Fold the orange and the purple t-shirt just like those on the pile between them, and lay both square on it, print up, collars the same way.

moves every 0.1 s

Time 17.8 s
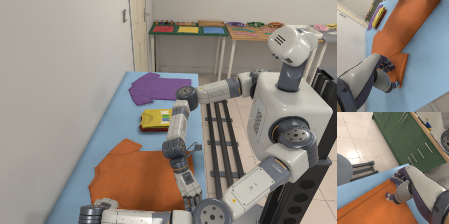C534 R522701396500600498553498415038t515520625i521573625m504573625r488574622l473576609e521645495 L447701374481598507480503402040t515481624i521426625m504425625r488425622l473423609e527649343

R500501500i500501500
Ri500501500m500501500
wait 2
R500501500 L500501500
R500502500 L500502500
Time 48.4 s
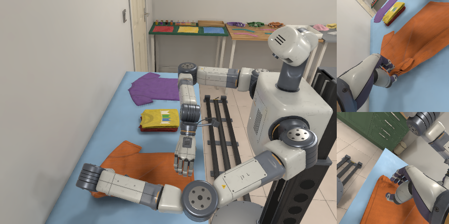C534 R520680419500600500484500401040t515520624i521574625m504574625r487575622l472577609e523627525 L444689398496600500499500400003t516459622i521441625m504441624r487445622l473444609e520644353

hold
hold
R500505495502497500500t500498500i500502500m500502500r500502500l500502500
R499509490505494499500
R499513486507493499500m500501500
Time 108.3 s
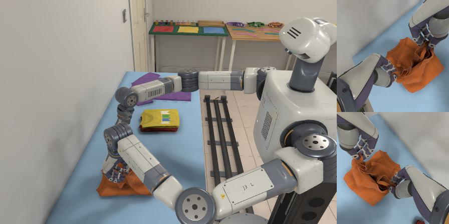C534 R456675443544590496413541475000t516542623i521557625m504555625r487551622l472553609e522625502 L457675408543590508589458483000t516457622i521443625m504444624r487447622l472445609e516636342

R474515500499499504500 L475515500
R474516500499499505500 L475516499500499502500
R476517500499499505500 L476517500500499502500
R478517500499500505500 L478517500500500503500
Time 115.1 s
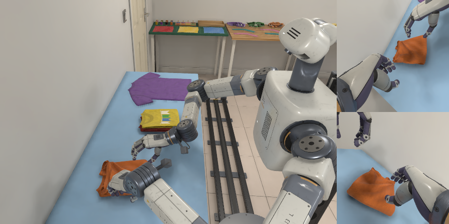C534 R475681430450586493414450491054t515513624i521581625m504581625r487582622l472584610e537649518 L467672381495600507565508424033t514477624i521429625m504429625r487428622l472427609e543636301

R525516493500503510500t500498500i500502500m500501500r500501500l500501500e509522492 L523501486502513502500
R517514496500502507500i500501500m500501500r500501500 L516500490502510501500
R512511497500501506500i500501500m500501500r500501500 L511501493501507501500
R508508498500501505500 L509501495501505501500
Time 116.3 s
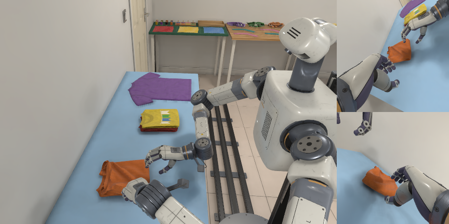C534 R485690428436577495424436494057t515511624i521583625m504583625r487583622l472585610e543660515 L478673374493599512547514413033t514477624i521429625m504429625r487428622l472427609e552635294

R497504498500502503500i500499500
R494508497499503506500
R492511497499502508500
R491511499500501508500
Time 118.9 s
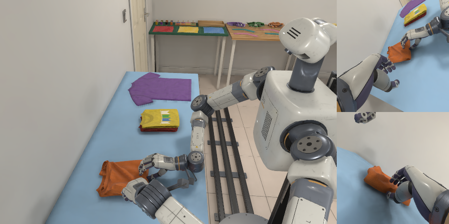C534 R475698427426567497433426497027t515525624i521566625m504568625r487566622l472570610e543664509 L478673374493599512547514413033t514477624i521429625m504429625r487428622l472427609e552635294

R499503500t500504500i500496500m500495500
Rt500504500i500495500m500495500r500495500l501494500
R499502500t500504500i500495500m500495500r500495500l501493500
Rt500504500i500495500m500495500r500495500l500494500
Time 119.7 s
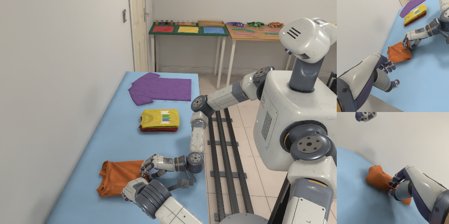C534 R474700427426567497433426497006t515534624i521554626m504556626r487554622l472554609e543665508 L478673374493599512547514413033t514477624i521429625m504429625r487428622l472427609e552635294

Rt500505500i500493499m500495500r500494500l500495500
Rt500506500m500494500r500495499
Rt500508499i500495498m500493499
Ri499495498m500497498
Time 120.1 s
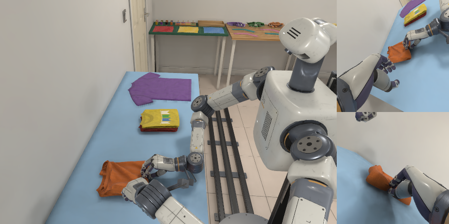C534 R475700427426567497433426497002t515534626i521550626m504552627r487548622l472550609e543665508 L478673374493599512547514413033t514477624i521429625m504429625r487428622l472427609e552635294

Rt502517495i499491497m501495497
Rt502524492i498489496m501493497
Rt503525491i499489495
Rm501492496
Ri499488495
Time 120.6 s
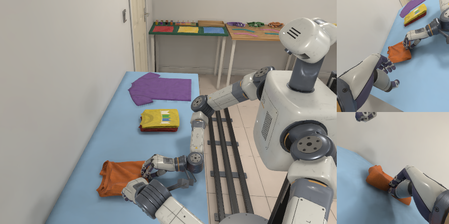C534 R475700427426567497433426497000t515535626i523549625m504551627r487547621l472549609e543665508 L478673374493599512547514413033t514477624i521429625m504429625r487428622l472427609e552635294

hold
Ri496488495
R502500500t501520493i497491496m500495497r500502500l500502500
R504500500t501512496i498497498m499498498r500504500l500504500
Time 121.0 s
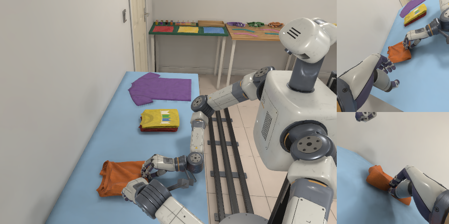C534 R475700427426567497433426497000t515535626i521550626m505552627r487548621l472550609e543665508 L478673374493599512547514413033t514477624i521429625m504429625r487428622l472427609e552635294

R505500500t501500498i500508500m499508499r499513501l501508500
R505498500t500503499i500505500m500503499r500507500l500506500
R504496500t500493499i500514500m501511499r501508499l500511500e498497502
R504496500t500496500i500506500m500504500r501503500l500506500
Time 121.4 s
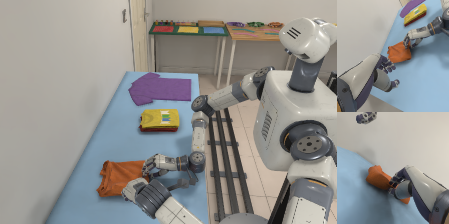C534 R477699427426567497433426497008t515536624i521559626m504558625r487557621l472558609e543665509 L478673374493599512547514413033t514477624i521429625m504429625r487428622l472427609e552635294

R503496500t500490500i500508500m500508500r500509500l501509500
R502496500500500498500t500496500i500502500m500503500r500506501l500505500
R501496500500500497500t500493500i500506500m500507500r500509500l500508500
R501496500500500496500t500498500i500502500m500503500r500503500l500504500
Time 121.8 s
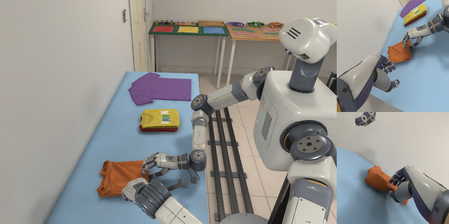C534 R478697427427569497432427497023t515528624i521566626m504566625r487566622l473568609e543664510 L478673374493599512547514413033t514477624i521429625m504429625r487428622l472427609e552635294

R501496500500500495500t500493500i500506500m500507500r500507500l500507500
R500496500500500495500t500497500i500502500m500502500r500502500l500503500
R499496500500500494500t500493500i500507500m500506500r500507500l500507500
R498497500500500493500t500497500i500503500m500502500r500503500l500503500
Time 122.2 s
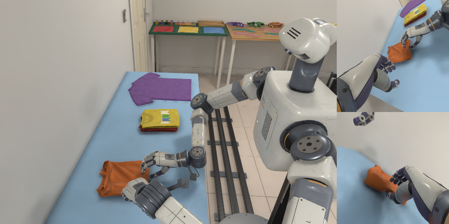C534 R478696427432573497427432497033t515523624i521570626m504571625r487571622l473573609e542663511 L478673374493599512547514413033t514477624i521429625m504429625r487428622l472427609e552635294

R497497500501500493500t500493500i500507500m500507500r500507500l500507500
R497497500501500493500t501497500i500502500m500503500r500502500l500502500
R497497500500500493500t501493500i500507500m500507500r500506500l500506500e494491501
R497497500500500493500t500497500i500502500m500502500r500502500l500502500
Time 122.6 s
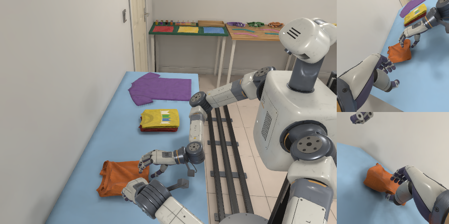C534 R477695427440580497420440496046t515516624i521577626m504578626r487578622l472580609e541660511 L478673374493599512547514413033t514477624i521429625m504429625r487428622l472427609e552635294

R496498500500500493500t500494500i500506500m500506500r500506500l500506500
R497499500501500493500
R498500500501500495500
hold
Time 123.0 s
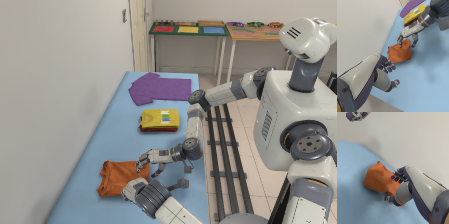C534 R476695427447585498415447496057t515511624i521583626m504583625r487583622l472586609e539658511 L478673374493599512547514413033t514477624i521429625m504429625r487428622l472427609e552635294

hold
R499502498500500496500t500501500i500499500m500499500r500499500l500498500
R498504497500500492500t500502500i500500499r500497500l500497500
R498505497500500488500t500507500i500498500
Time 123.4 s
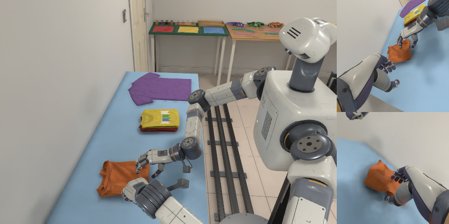C534 R476696426453588498412453496056t515511624i521583626m504583625r487583622l472584609e538657510 L478673374493599512547514413033t514477624i521429625m504429625r487428622l472427609e552635294

R498506499501500486500t500503500i500497500m500497500r500497500l500498500
R498506499501500486500t500505500m500498500
R498506499501500487500t500499500m500497500e492491497
R498505500500500488500
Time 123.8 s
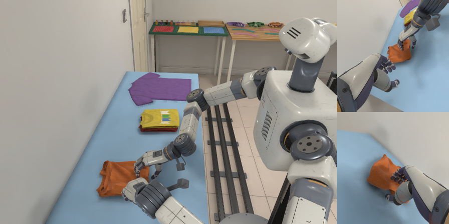C534 R476699426471596499404471496049t515516624i521580626m504580626r487580622l472582609e535655508 L478673374493599512547514413033t514477624i521429625m504429625r487428622l472427609e552635294

R498505500500500489500m500499500
R498504500501500490500
R499503500501500492500
hold
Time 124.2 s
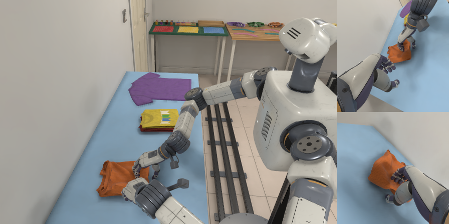C534 R476700426484599500401484495050t515514624i521580626m504579626r487580622l472582609e534653507 L478673374493599512547514413033t514477624i521429625m504429625r487428622l472427609e552635294

hold
hold
hold
R500501500
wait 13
R499500500t500503500i500497500m500498500r500498500l500497500
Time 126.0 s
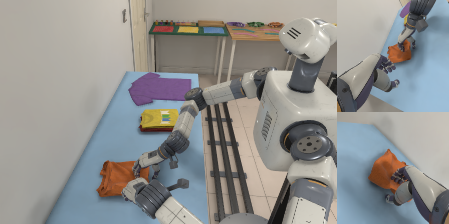C534 R476701426485599500401485495050t515514624i521580626m504579626r487580622l472582609e534653507 L478673374493599512547514413033t514477624i521429625m504429625r487428622l472427609e552635294

R498501500t500504500i500498500r500494500l500494500
R497501500500500501500t500504500i500495500m500495500r500496500l500496500
R497501500500500502500t500503500i500498500m500498500r500494500l500495500
R497501500500500502500t500508499i500495499m500497499r500495500l500496500
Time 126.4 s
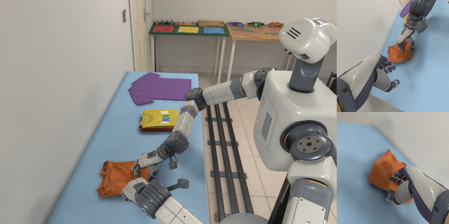C534 R475701426484599500401484495042t515518624i521576626m504575625r487575622l472576609e534653507 L478673374493599512547514413033t514477624i521429625m504429625r487428622l472427609e552635294

R497500500499500502500t500504500i500494500m500495500r500495500l500496500
R497500500499500502500t500503500l500497500
R498500500500500502500t500502500i500496500m500496500r500496500l500496500
R498501500500500503500t500503500i500496500m500496500
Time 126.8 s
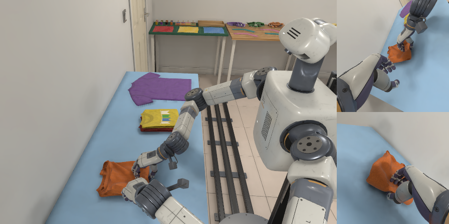C534 R473701426481598499402481495031t515524624i521569625m504570625r487569622l472571609e534653507 L478673374493599512547514413033t514477624i521429625m504429625r487428622l472427609e552635294

R498501500500500503500t500503500i500495500m500495500r500496500l500496500
R498500500500500503500t500503500
R498500500500500503500t500503500i500495500m500495500r500496500l500496500
R498501500500500504500t500503500
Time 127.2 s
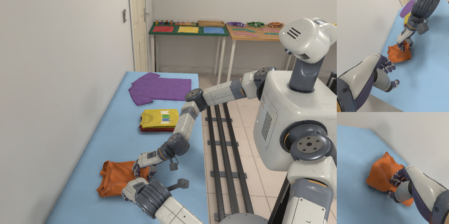C534 R472701426476597499403476495022t515527624i521564626m504564625r487565622l472566609e534654507 L478673374493599512547514413033t514477624i521429625m504429625r487428622l472427609e552635294

R498501500500500505500t500504500i500496500m500496500r500496500l500496500
R498501500499500505500
R498501500499500505500t500504500i500494500m500495500r500494500l501494500
Rt500504500i500494500m500495500r500494500l501494500
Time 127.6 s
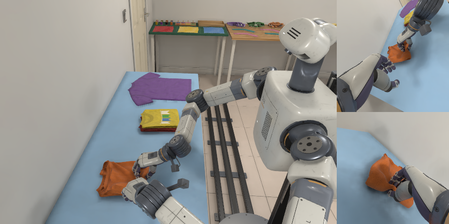C534 R471701426469595498405469495014t515531624i521559626m504560626r487560622l472561609e535655507 L478673374493599512547514413033t514477624i521429625m504429625r487428622l472427609e552635294

R500501500500500502500i500494500m500495500r500494500l500494500
Rt500504500i500493499m500494499r500494499l500494500
Rt500504500i500493499m500494500r500494499l500494500
Rt500505500i500493499m500495500r500494500l500494500
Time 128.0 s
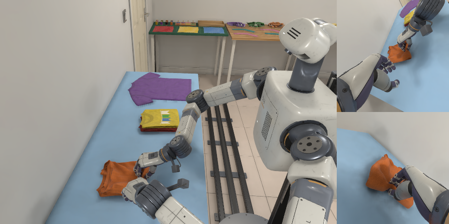C534 R471701426468595498405468495005t515534625i522554626m504554626r487553622l472554610e536656507 L478673374493599512547514413033t514477624i521429625m504429625r487428622l472427609e552635294

Rt500506500i499493499m500495500r500495500l500495500
Rt500507499m500493499r501495500
Rt500505499i499496499m500496499
Rt501511497i499494498m500496498
Rt502518494i499490496m501495497r500498499
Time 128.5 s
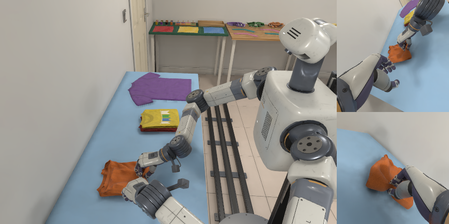C534 R471701426468595498405468495002t515534626i521551626m504551627r488548622l472549610e536656507 L478673374493599512547514413033t514477624i521429625m504429625r487428622l472427609e552635294

Rt502521493i499488495m501494497
hold
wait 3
R500500500500500501500
R500497500500500502500
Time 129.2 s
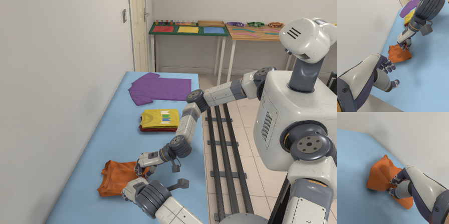C534 R471700426468595498406468495000t515536625i522551626m504551626r487547622l472549610e536656507 L478673374493599512547514413033t514477624i521429625m504429625r487428622l472427609e552635294

R500494500500500503500e499497502
R500491500500500504500e498496502
R500488500500500504500e498496502
R499486500499500503500e499496502
